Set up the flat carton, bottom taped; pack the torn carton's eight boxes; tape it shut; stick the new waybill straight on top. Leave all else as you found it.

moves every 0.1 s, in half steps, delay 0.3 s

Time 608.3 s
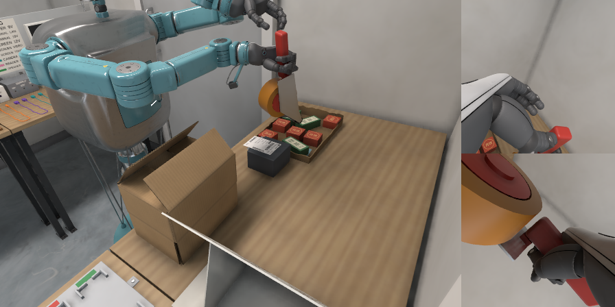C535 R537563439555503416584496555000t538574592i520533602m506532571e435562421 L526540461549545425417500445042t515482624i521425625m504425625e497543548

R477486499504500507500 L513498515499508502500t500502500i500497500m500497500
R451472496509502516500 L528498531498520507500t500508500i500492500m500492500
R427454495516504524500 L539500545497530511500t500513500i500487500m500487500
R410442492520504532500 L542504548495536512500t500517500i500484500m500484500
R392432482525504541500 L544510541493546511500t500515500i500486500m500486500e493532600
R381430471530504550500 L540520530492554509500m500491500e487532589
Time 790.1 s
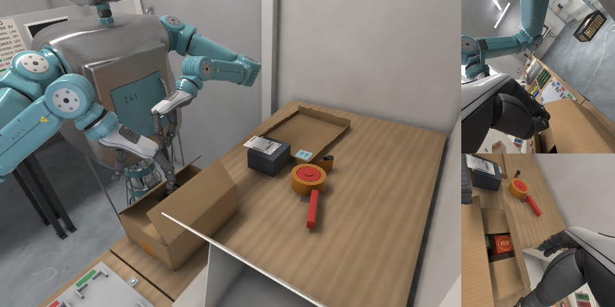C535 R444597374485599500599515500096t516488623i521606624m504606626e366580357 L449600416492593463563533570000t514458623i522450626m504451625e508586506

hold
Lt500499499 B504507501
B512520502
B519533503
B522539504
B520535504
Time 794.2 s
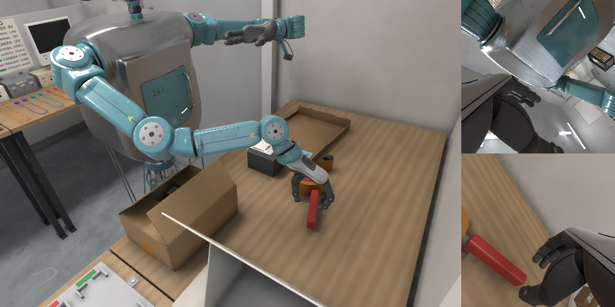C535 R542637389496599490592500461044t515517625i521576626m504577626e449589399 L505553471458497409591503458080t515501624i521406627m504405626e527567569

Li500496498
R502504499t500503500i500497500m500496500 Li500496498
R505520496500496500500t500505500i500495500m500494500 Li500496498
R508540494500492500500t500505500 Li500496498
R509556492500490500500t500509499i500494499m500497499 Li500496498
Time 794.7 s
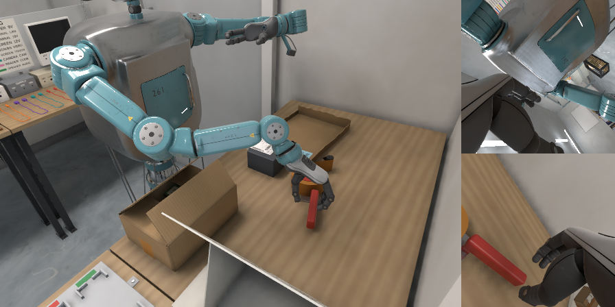C535 R542637389496599491592500461044t515518625i521576626m504577626e449589399 L505553472456500410590500456080t515501624i521406627m504405626e528566569

R507562491499492498500t500501500i500499500m500499500 Li501496498
R503554492t499500500 Li501496498
R500540496t500498500 Li500496498
R501520497500500500500 Li500496498
Li500496498
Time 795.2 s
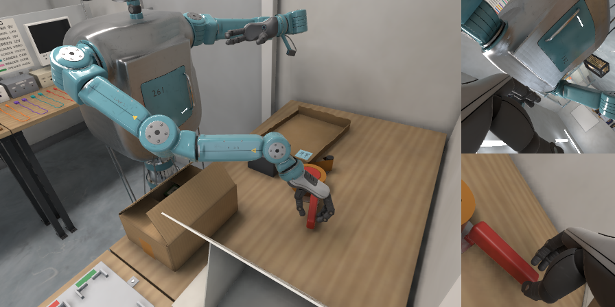C535 R544649387496599490594500466030t515525624i521569625m504571625e450590403 L505553472457500410590500457080t515501624i521406627m504405626e528566569

R500500500 Li500496498
Li500496498
Rt500502500i500496500m500496500 Li500496498
Rt500504500i500494500m500494500 Li501496498
Rt500504500i500494500m500494500 Li501496498
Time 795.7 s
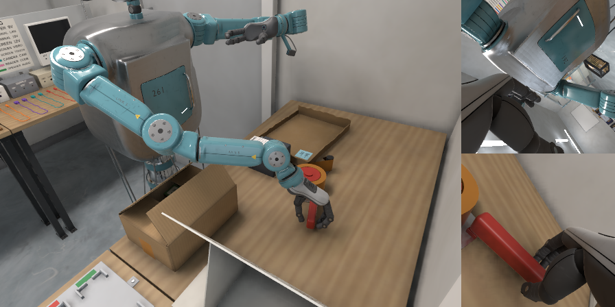C535 R544653386497599490594500466032t515523624i521570626m504571626e452590406 L505553472456500410590500456080t515501624i521406627m504405626e528566569

Rt500504501i500494500m500494500 Li500496498
Rt500504500i500494499m500494499 Li500496498
Rt500504500i500494500m500494500 Li500496498
Rt500506498i500495499m500498499 Li500496498
Rt501519494i499488496m501495497 Li500496498
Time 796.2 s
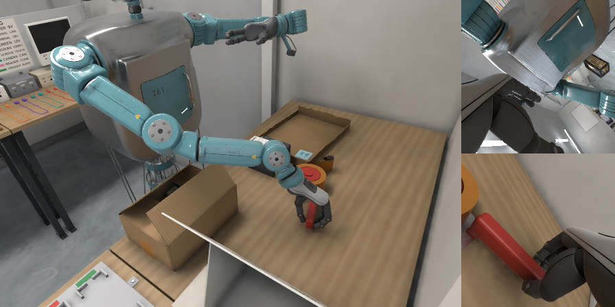C535 R544653386497599490594500466021t515528625i521563626m504563626e452591406 L505553472457500410590500457080t515501624i521406627m504405626e528566569

Rt503531488i499481492m501491495 Li500496498
Rt504533486i499480491m501489495 Li500496498
Rt504533486i499479491 Li501496498
Rm500489495 Li501496498
Li500496498
Li500496498
Li500496498
R499496498498500501500 Li500496498
R498484494494500502500 L500502496i500496498
R497466488489500505500 L501504493i500496498
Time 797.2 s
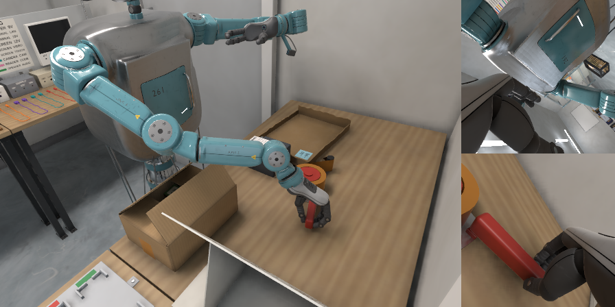C535 R544653387497599490594500467016t515530624i520561625m504561625e452591406 L505553472457500410590500457080t515501624i521406627m504405626e528566569

R497448482481500506500 L501506491500502500500i500496498
R499430477473498509500 L500506489i501496498
R505412476466494512500e517456488 L501506487i501496498
R513400475459490515500 L503506486499500498500i500496498
R527392477453484513500 L503508486499502498500i500496498
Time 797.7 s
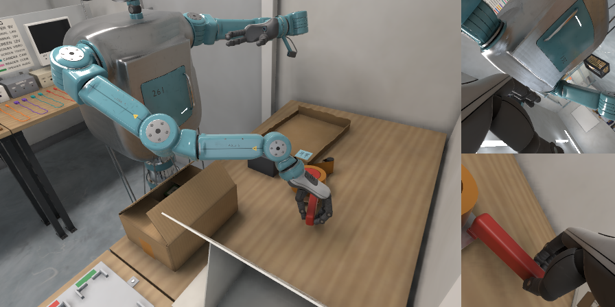C535 R543647384494598482594500467016t515530624i520560625m504561625e451590403 L506554471456500410590500456080t515501624i521406627m504405626e528566567

R543392488451476512500e541424524 L503510486i500496498
R562404513452464510500e542418537 L502510484501502497500i500496498
R574418536457456505500t502534486i500478491m501491497e538436553 L502512484501502497500i500496498
R578430556461452501500e531462563 L501512482499504498500i500496498
R574438566462448499500e523476553 L499514483499504498500i501496498
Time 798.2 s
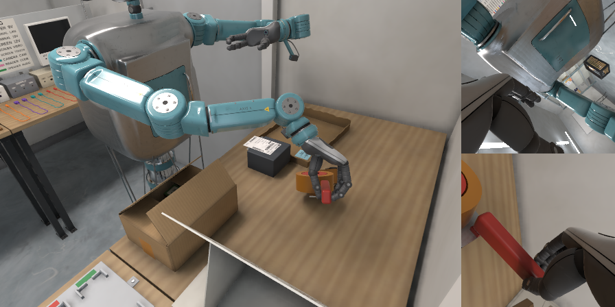C535 R549621377489583446598499479016t516530624i520561625m504560624e458575404 L506556467455500411589499455080t515501624i521406627m504405626e530568563

R562444580463446494500e507488517 L497516484501504497500i501496498
R546450589463446490500 L496520484501502497500i500496498
R524460592463446485500 L493524488499502498500i500496498
R506466591464448483500t500533485i500478490 L491524493499502498500i500496498
R490470589468448481500 L487524501i500496498
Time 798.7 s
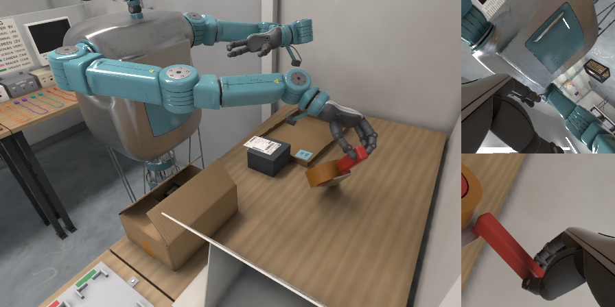C535 R569601391520557420597499524016t517530624i520561626m505560625e464565416 L506559463452501412588497452080t515501624i521406627m504405626e531569558

R478474587469446478500 L482522510499500498500i500496498
R459480578472446475500 L481518517500498500500i500496498
R443482565475446472500 L482510523501494502500i500496498
R430478549478446468500 L487500525501492502500i501496498
R422470537481446467500 L490490524499490503500i501496498
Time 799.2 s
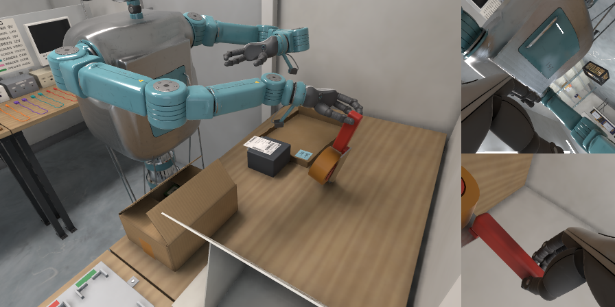C535 R571590417569520431571499571016t518530624i524560625m505560625e458567402 L503566462451501413587496451080t515501624i521406627m504405626e531572558

R416450527487444475500 L497484519500490504500i500496498
R412428518494442485500 L501480513500490504500i500496498
R411410512498440494500 L502480504502492504500i500496498
R411408510499440498500 L500484496502494504500i500496498
R411410510502436499500 L499488487i500496498
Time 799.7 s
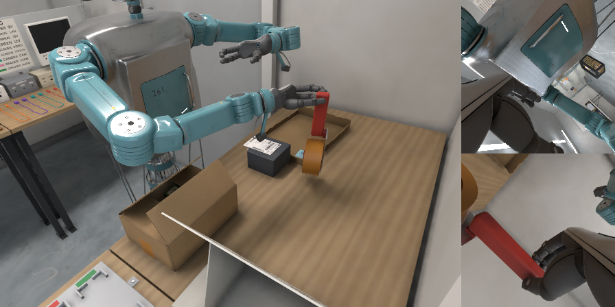C535 R552580431596491473528500596016t517530624i524560625m505561625e441578383 L501564468458500409591498458080t515501624i521406627m504405626e528571567

R409418510502434499500 L496492484498498501500i500496498
R409424510500432500500 L495494483i500496498
R408430513499432498500e496492495 L493496483i501496498
R410438512501432497500e507492501 L493498483i501496498
R411450512502434499500 L496500484i500496498
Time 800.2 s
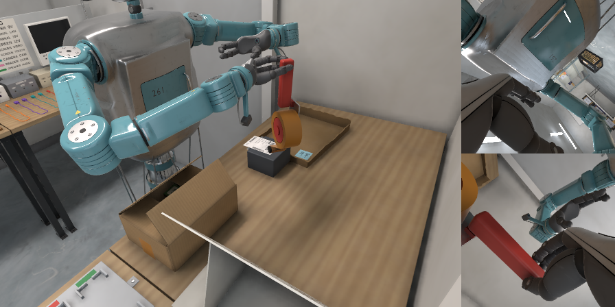C535 R530561436597490523477500597016t517530624i524560625m505561626e426574371 L501561466462500407593500462080t515501624i521406627m504405626e527570568

R419460513502438499500 L496500486i500496498
R426470514502442499500 L495500489i500496498
R437478511502450499500 L496500491i500496498
R449484509502460499500 L496500491i500496498
R462488507502470499500 L496500491i500496498
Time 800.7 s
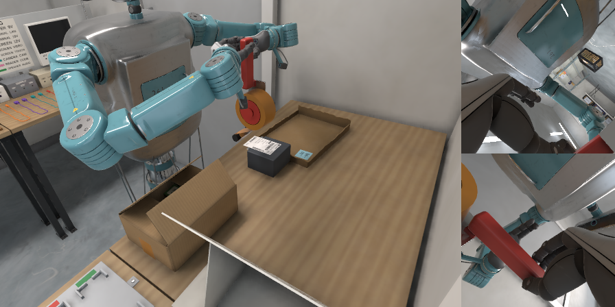C535 R503548443563490577423500564016t517530624i524560625m505561626e427571371 L499560461462500407593500462080t515501624i521406627m504405626e529570564

R475490506502478499500 L497498493i501496498
R486492504 Li501496498
R496494502500496500500 Li500496498
L498500501i500496498
R500498500 Li500496498
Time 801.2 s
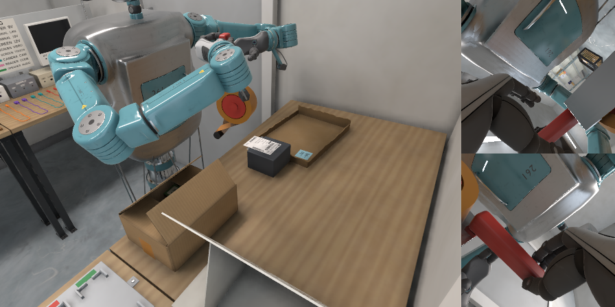C535 R491545445538490592408500539016t517530624i524560625m505561626e432570374 L498560459462500407593500462080t515501624i521406627m504405626e530571562

L498502496i500496498
L493502479i500496498
L486504458498502501500i500496498
Rt501533486m500489495 L477504436i500496498e516506436
L471502421i501496498e516504426
